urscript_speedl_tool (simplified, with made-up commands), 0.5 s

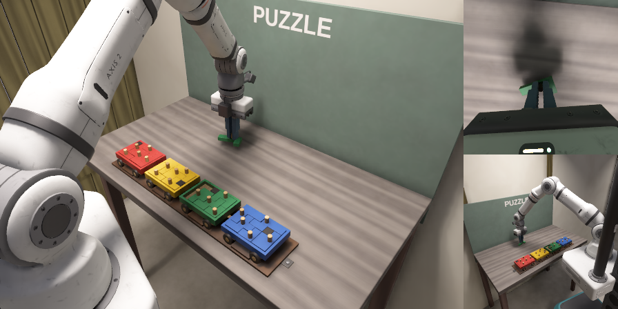R -16 546 863, -1 100 0, 83 0 -55, 8. Base. Camera 589, -2 58 81, 100 3 0

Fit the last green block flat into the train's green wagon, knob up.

speedl(in_tool([-0.207, 0.048, -0.083, 0.00, 0.00, -0.98]), a=5)
rq_move(255)
set_base([0.000, 0.000, 0.000])
